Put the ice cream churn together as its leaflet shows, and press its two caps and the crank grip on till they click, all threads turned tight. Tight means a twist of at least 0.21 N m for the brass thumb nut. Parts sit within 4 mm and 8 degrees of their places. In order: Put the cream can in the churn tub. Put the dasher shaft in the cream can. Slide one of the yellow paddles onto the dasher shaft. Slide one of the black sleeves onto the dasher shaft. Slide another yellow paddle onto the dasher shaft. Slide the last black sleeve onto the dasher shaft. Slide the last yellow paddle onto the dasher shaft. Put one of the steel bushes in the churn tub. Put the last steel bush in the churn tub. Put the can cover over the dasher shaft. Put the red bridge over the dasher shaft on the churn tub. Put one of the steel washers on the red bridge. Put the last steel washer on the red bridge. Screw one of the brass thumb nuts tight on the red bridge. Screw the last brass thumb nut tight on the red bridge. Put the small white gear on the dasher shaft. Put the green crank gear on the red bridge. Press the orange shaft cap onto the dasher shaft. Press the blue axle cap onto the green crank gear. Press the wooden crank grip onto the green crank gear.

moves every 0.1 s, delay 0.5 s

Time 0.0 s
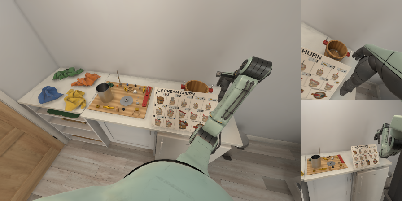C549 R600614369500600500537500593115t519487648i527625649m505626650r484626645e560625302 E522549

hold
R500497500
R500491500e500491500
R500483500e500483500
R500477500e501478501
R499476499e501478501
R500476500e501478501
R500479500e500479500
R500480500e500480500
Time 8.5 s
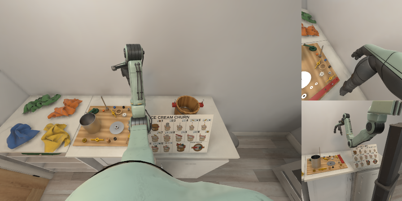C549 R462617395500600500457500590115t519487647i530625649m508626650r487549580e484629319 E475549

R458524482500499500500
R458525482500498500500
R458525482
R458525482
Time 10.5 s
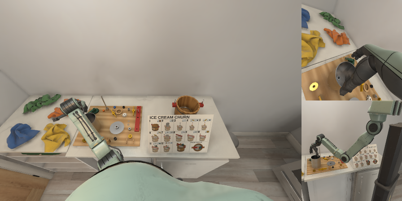C549 R382669362500600500450500587115t519487647i530625649m508626650r487549580e456648282 E475549

R505516503
R505520503
R504520502
R503519501
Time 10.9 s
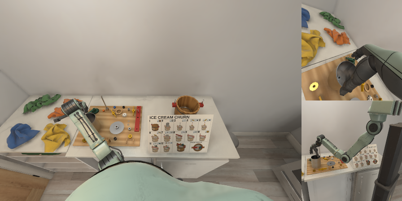C549 R382669362500600500450500587115t519487647i530625649m508626650r487549580e456648282 E475549

R501514500
R500507500500500500500
hold
hold
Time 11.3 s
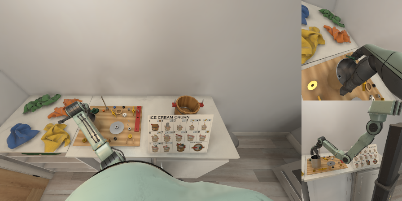C549 R384678363500600500450500587115t519487647i530625649m508626650r487549580e458650281 E475549

R500500500t500502501i500496501m500498500
R500501499t500505501i500492501m500495500
Rt500508501i500496501m500492500
Rt500501500i500501500m500490500
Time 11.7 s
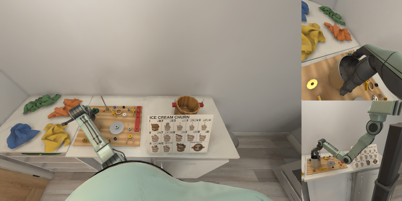C549 R384681364500600500450500587115t519487647i531625649m508626650r487549580e459651280 E475549

Rt500502501i500499500m500497500
Rt501516505i500488502m500494501r500500498
Rt501534506i499481503m500487501r500500496
Rt501546504i499478503m500479500
Ri499478503m500479499r500500497
R499501501i498477503m500478499r500500497
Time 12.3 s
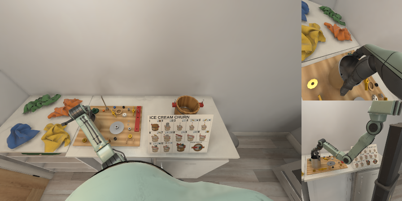C549 R384681363500600500450500587115t519487647i531623649m508619650r487549580e459651280 E475549

Rt500539502i498476503r500500497
Rr500501497
R500499500r500501497
R500489500
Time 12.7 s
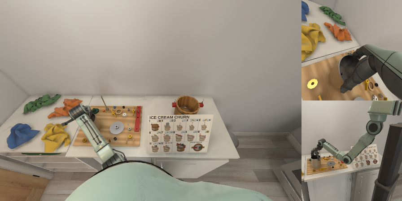C549 R384681363500600500450500587106t520494650i531619650m508619650r487549576e459651280 E475549

R502476501r500501497
R509461503
R519454503500501500500
R532460505500503500500m500478499r500501498
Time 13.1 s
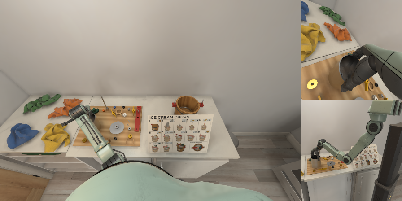C549 R384681364500600500450500587105t519495649i531619650m508619650r487549572e459651280 E475549

R542470508500503500500
R549480510499503499500
R551485510499504499500
R552487509500504500500
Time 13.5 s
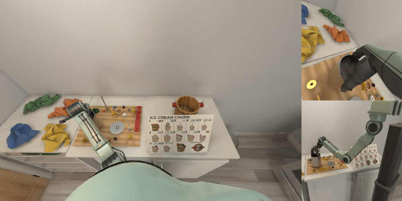C549 R387670364500600500450500587105t519495650i531619650m508619650r487551569e459649282 E475549

R552486509500504500500
R552486509499504499500
R552487510500504499500
R552487510500504499500
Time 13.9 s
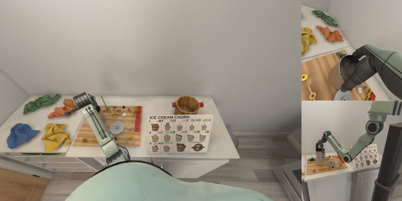C549 R406659367500600500455500589105t519495650i531619650m508619650r487551567e466650285 E475549

R552487510499505499500t502537502
R551486510500504499500
R551486509500504500500
R551487509500504500500
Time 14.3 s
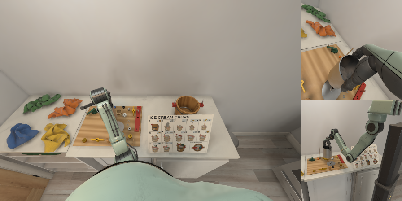C549 R428653372499600500460500592105t519495649i531619650m508619650r487551567e474652287 E475549

R551487509500504499500
R551487509500504499500
R551487509500504499500
R551487509500504499500
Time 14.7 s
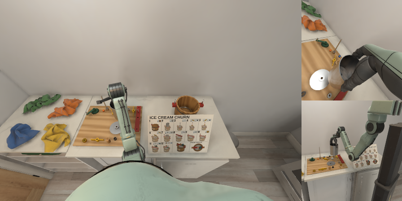C549 R450648376500600500466500594105t519495649i531619650m508619650r487551567e483651291 E475549

R550487509500505500500
R550486509500504500500
R551486509500504499500
R551486509500504499500
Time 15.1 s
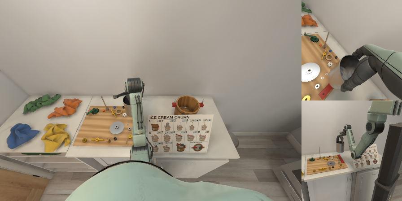C549 R473643380500600500471500596105t519495649i531618650m508618650r487551567e492649296 E475549

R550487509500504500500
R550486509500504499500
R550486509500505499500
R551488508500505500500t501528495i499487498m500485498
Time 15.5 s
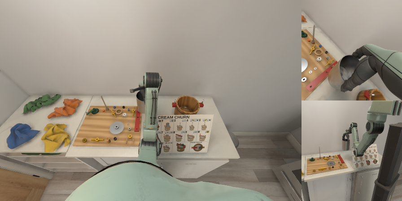C549 R495638384500600500477500597105t519495649i531618650m508618650r487551567e503645301 E475549

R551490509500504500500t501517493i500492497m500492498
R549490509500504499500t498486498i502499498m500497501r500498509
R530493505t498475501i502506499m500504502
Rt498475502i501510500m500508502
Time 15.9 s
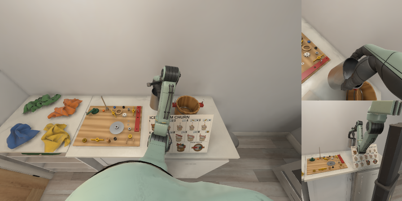C549 R518632389500600500483500599058t521523652i530599653m508601649r487551567e515639307 E475549

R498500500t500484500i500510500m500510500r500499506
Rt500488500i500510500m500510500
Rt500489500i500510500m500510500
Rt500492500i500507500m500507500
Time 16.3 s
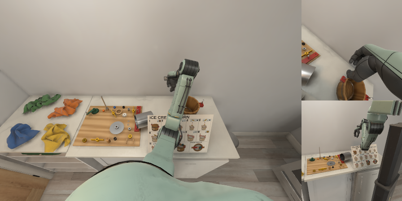C549 R539627392500600499490501599043t520531648i530592650m508593649r487550572e525633310 E475549

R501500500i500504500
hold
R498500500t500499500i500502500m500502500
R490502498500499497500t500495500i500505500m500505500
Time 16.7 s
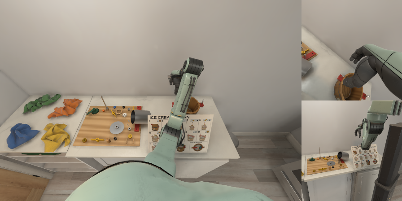C549 R540627393500600500490500599079t519508649i531605650m508605650r487548580e525633310 E475549

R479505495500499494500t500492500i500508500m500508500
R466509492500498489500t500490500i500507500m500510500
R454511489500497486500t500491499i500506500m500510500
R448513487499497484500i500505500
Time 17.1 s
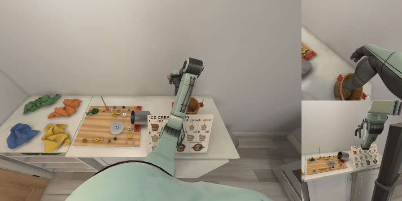C549 R540627393500600500490500599090t519502649i531610650m508611650r487548580e525633310 E475549

R447514487499497483500i500504499
R448514488500496484500
R448514488500496484500
R449514487500496484500i500503499
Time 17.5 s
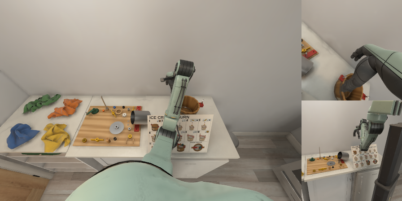C549 R529630390512599500487501599110t519491648i531620650m508621650r487548580e512639307 E475549

R448515487501495484500
R449516487501495484500
R450517487501496484500
R452521488501496484500
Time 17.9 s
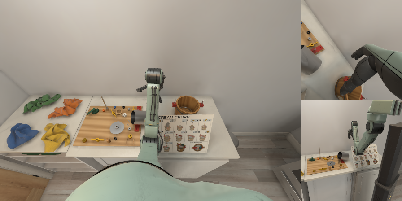C549 R507636385536593502483505598115t519488648i531622650m508625650r487548580e494647300 E475549

R453526489502495484500
R458530489502495485500
R463532490502495486500
R468535491501495487500
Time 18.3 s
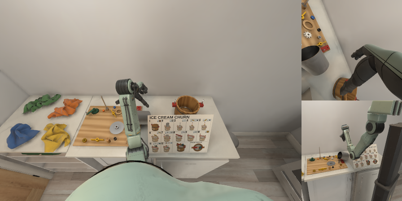C549 R486642379558581506478508597115t519488648i531623650m508625650r487548580e479652289 E475549

R472539492501495488500
R475542494502496489500
R478543494502496489500
R483541495502496490500
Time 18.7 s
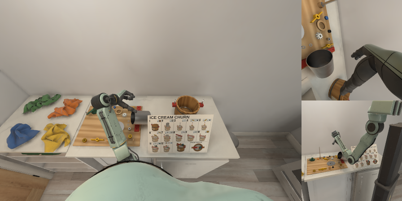C549 R467653374575565513474511596115t519488648i531623650m508625650r487548580e472656277 E475549

R490538497502496492500
R502531500501497494500
R513523503500498497500
R517515505
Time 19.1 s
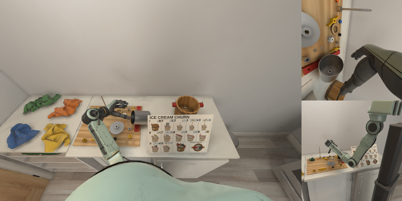C549 R455670371585549519471514595115t519488648i531623650m508625650r487548580e470658270 E475549

R515509504
R509504502
hold
hold
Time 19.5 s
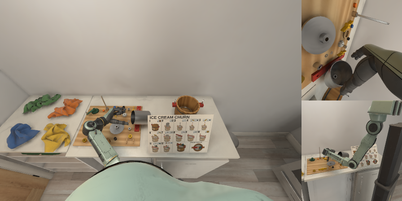C549 R453684371590538524469516594115t519488648i531623650m508625650r487548580e472659267 E475549

hold
hold
R507502502
R512504503
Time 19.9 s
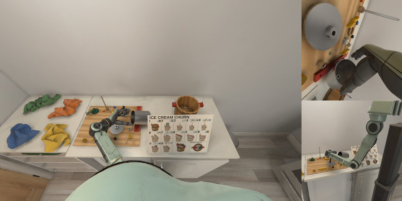C549 R458688372589538524468516593115t519488648i531623650m508625650r487548580e474660266 E475549

R515505504
R515506504
R513506503
R509504502
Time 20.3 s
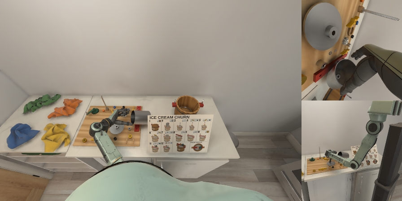C549 R459688373589538524468516593115t519488648i531623650m508625650r487548580e475660266 E475549

R505502501
hold
R501500500t501500500i500502499
hold
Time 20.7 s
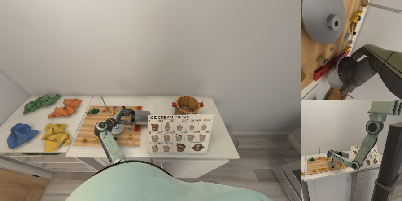C549 R465690374589538524468516593115t519488648i531623650m508625650r487548580e477661265 E475549

Rt500504502i500501500m500499500
R501500500499500500500m500495500
Rt500501500m500492500
R501500501m500490500
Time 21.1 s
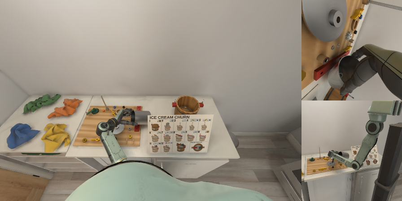C549 R467691375589538524468516593115t519487647i531624649m508625650r487548580e478661265 E475549

Rt501502501i500497501m500501500
Rt500519505i499490503m500496501r500500498
Rt500535505i499483504m500488500r500500496
Rt501546504i499476505m500479500
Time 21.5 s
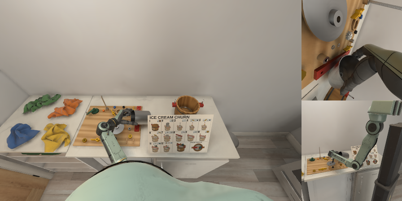C549 R467691375589539524468516593115t519488647i531626649m508621650r487548580e478661265 E475549

Rt502543503m500479499r500500496
Ri498476504m500478499r500500497
Rr500500497
Rr500501497
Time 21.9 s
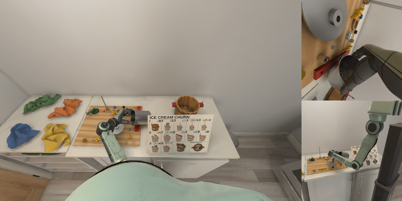C549 R467691375589538524468517593111t518491649i531624650m508619650r487548578e478661265 E475549

hold
Rt502540502i498479504r500501497
R500500500
R500500500500501501500r500501497
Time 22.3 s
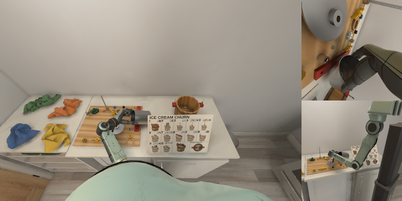C549 R467691375589539524468517593107t518494649i531621650m508619650r487548574e478661265 E475549

R503497500500501503500
R506493501499500505500
R510490502498500509500t501538502i498477504m500477499r500501499
R513488504497501512500
R515486504496501514500
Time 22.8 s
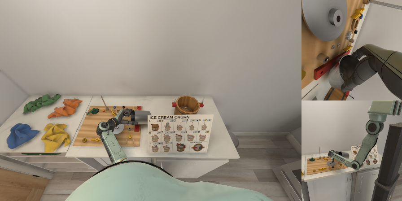C549 R467691375589539523468516593107t519495650i531622650m508619650r487550569e478661265 E475549

R517485505496502515500
R518484506497502515500
R518484507497503515500
R519484508497503515500
